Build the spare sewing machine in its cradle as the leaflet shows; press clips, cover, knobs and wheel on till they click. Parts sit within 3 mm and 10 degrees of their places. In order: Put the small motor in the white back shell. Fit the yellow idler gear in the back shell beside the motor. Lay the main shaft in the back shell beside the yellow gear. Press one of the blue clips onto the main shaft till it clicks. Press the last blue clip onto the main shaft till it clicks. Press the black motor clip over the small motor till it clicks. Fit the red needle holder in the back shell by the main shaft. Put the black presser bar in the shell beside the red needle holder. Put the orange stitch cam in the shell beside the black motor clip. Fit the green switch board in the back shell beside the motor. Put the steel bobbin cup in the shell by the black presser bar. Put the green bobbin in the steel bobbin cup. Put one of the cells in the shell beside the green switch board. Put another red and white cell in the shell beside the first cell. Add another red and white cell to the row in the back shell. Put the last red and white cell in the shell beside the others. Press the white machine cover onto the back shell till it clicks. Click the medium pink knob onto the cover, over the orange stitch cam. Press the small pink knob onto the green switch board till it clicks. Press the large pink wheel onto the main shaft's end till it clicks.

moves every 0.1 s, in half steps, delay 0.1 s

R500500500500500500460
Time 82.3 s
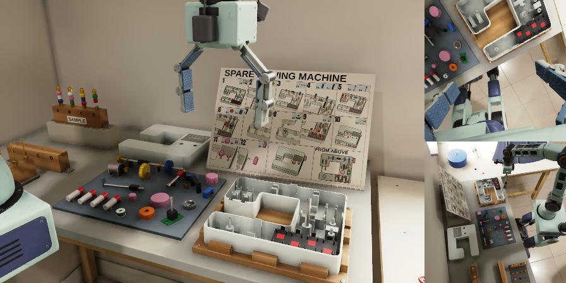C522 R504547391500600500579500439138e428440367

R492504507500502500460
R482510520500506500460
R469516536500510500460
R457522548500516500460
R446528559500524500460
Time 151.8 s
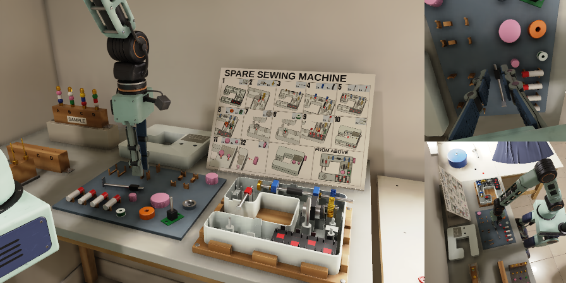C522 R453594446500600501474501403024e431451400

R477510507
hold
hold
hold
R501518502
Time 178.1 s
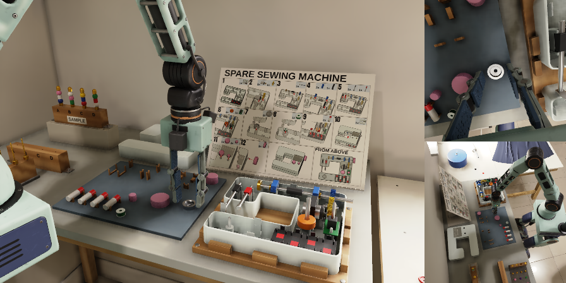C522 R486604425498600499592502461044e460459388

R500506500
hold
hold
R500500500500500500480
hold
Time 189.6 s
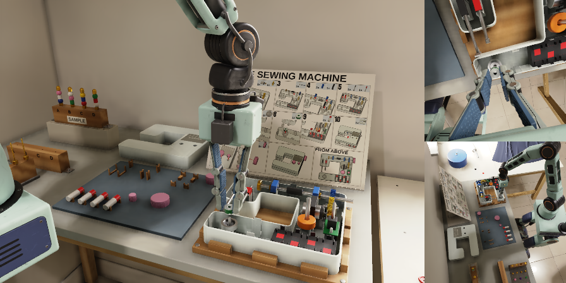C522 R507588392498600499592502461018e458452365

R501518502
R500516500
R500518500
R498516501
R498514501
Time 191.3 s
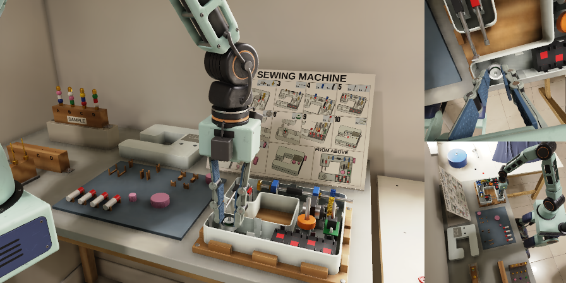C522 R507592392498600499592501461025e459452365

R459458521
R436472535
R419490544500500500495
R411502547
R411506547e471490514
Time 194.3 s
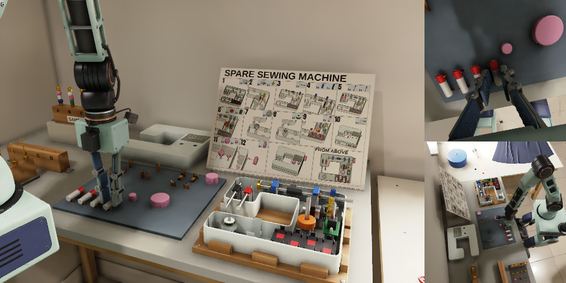C522 R441604428498600499592502461020e439451396

hold
hold
hold
hold
hold
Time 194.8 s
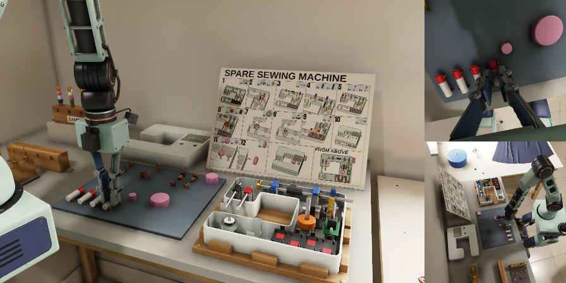C522 R441604428498600499592501461013e439451396

hold
R500486500
R504472498500502500500
R515458489500518500500
R534452482503536501500
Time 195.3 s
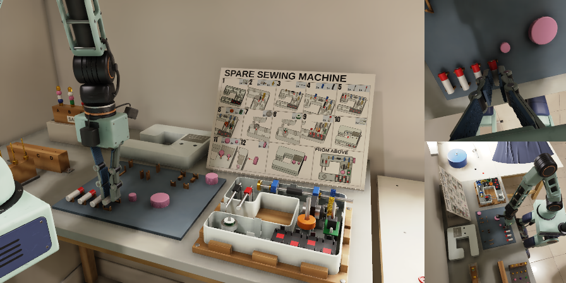C522 R442598427498600499590501456013e438448390

R559458469504554505500
R578468459504568505500
R584478457504572505500
R584486457503572503500
R580490459504572500500
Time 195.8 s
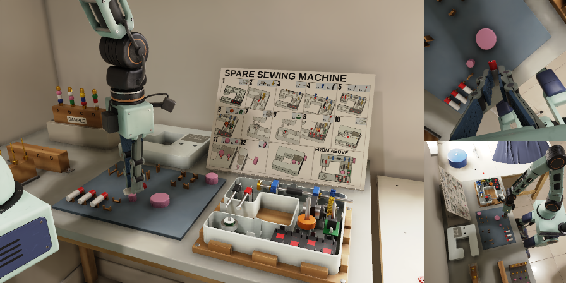C522 R465590415495600507541508409013e438444376

R578492459504574500500
R575492461504572500500
R574492463506572498500
R573494462506574498500
R571494462506572498500
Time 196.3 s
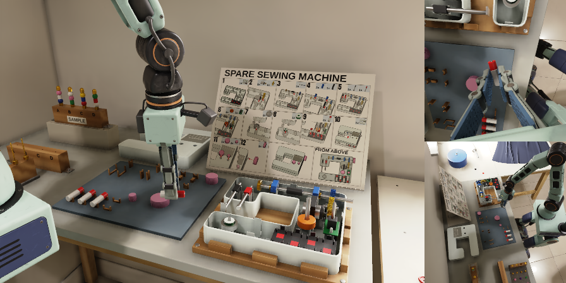C522 R483588406502599513479513403013e441444371

R572494464506572498500
R572494464503572497500
R572494464503572497500
R574494465502574495500
R576496465502574495500
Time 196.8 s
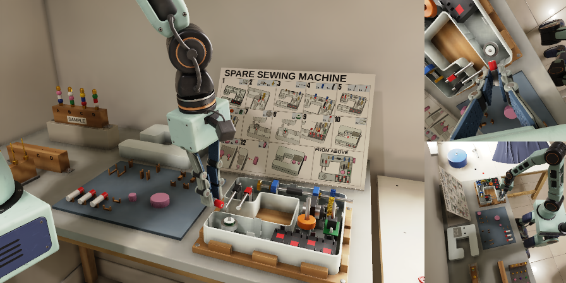C522 R505586394514598511418518445013e444446372

R579496466502572495500
R584496463501572493500
R588498462501572493500e531520533
R590500461500570494500e537528537
R595500457500568494500e542536545
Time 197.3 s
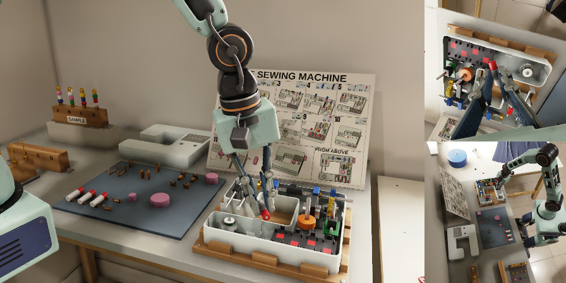C522 R527585385522598500402522503013e453451381

R592502460498560494500e546540544
R586506463498550496500e549544536
R568510470499528498500
R546510479499508498500
R523506488
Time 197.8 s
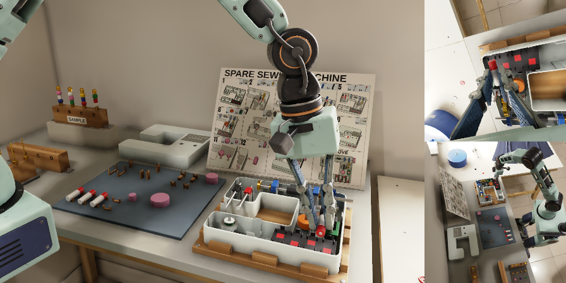C522 R547587376522597491410524537013e465462388

hold
R500500500
hold
R500502500
R500520500
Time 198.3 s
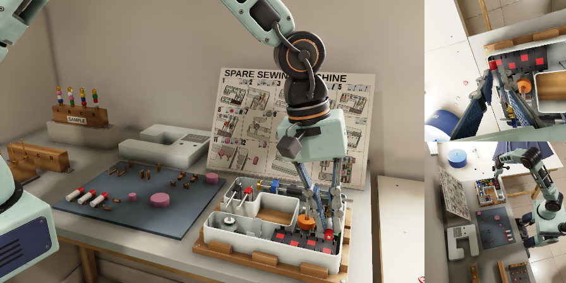C522 R548588375523597491410525537013e465462387

R500536500
R501532502
R499520503
R498514501
R500514500
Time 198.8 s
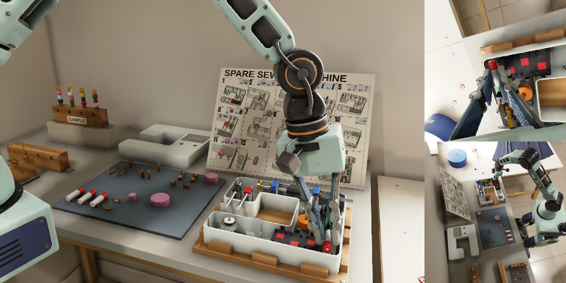C522 R548595375523597491410525537013e469465388

R502514499
R500516500
R500518500
hold
R498510501
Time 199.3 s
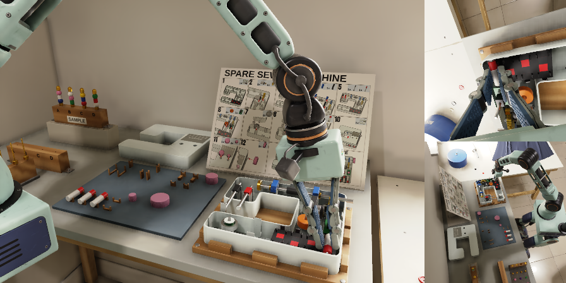C522 R548596375524597491411525537013e470466388

R498504501
R498502501
hold
hold
R498502501500500500510
R498502501500500500505
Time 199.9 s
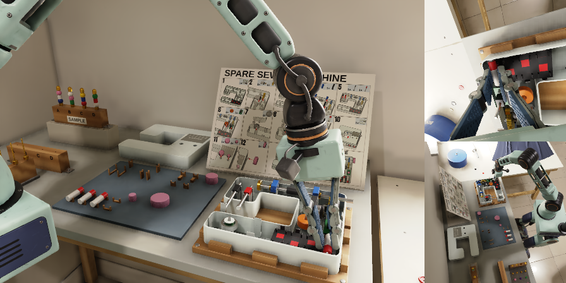C522 R548596375523597491411525537013e469466388

hold
hold
hold
hold
R496482502
R491464504500498500500
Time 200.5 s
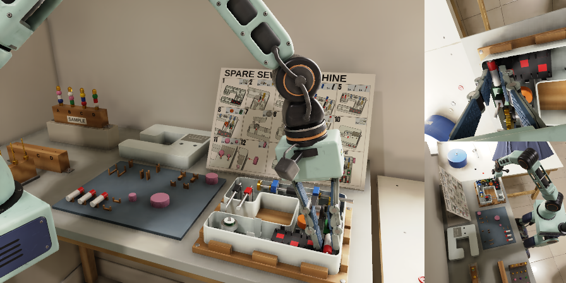C522 R548596375523597491410525537018e468465388

R472452511501484502500
R453452522502466504500
R431464532500446504500
R411480541500432506503
R405494543501426508500
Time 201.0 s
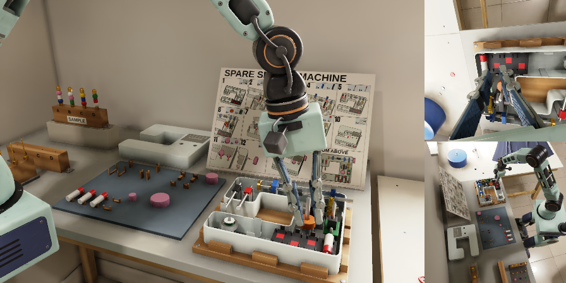C522 R535585381523597499403523507018e456453380

R411500541499426509500
R415504541499426507500
R415506541497424508500
R418506538497426508500
R423508538497426508500
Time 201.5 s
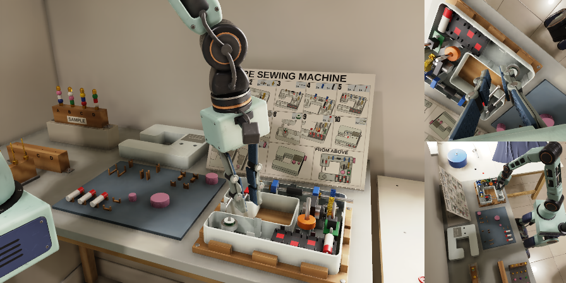C522 R509585394512599510425515436021e447447372

R424506535497426508500
R425506537496426506500
R425506537495426504500
R423508538494426502500
R421508539494426502500e490496502
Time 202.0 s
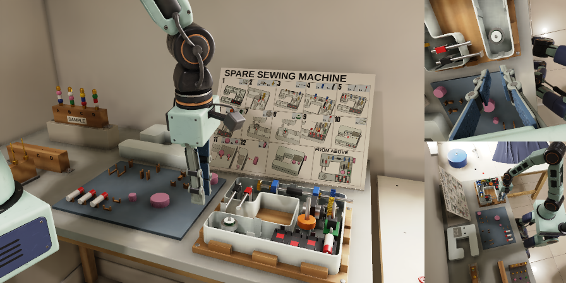C522 R490587403501599510478510403021e443445372

R420506541494424502500
R421506539496426502500
R415508541496426500500
R412508544497426497500
R409510546497428499500
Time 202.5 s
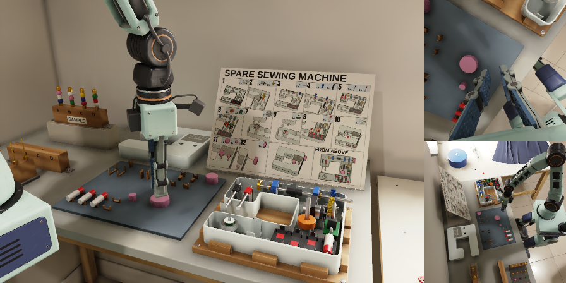C522 R467589414496600503548505412021e439444376

R404510546497432499500
R405512547497436499500
R409514546499446498500
R415516541499456498500
R433516532500474500500
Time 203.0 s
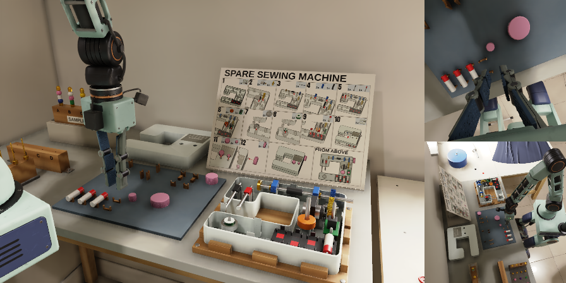C522 R439592428499600499591501458021e434446386

R453516522
R477510512
hold
hold
hold
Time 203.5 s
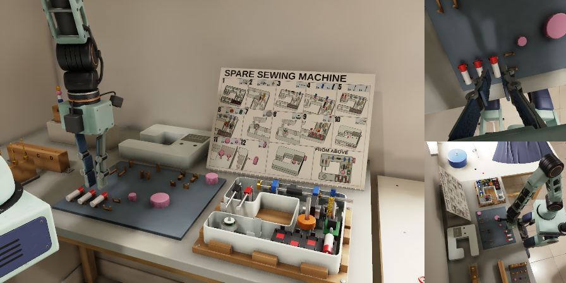C522 R433595431498600499592501462021e433447390

R500518500
R497536499
R497538499
R500530500
R500520500
